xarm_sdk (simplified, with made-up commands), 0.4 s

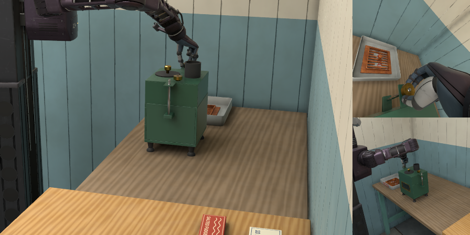R 526 0 269, 0 0 -100, 80 60 0, 22, tips 12 22 104, 20 57 105, 5 56 105, -8 35 48, -18 34 43. Base. Camera 513 -1968 683, -1 95 -30, 100 2 3
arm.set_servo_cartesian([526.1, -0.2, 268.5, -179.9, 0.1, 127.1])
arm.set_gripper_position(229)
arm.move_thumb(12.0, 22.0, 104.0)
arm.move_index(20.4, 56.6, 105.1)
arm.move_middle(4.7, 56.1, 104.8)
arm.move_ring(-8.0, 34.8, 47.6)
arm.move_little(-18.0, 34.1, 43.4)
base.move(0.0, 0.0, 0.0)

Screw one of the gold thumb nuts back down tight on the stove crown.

arm.set_servo_cartesian([526.8, 0.7, 269.1, -180.0, -0.3, 95.9])
arm.set_gripper_position(71)
arm.move_thumb(16.8, 49.4, 93.2)
arm.move_index(18.2, 43.0, 101.0)
arm.move_middle(4.6, 42.8, 99.6)
arm.move_ring(-8.9, 35.9, 46.5)
arm.move_little(-17.9, 34.6, 42.6)
base.move(-0.1, 0.0, 0.0)
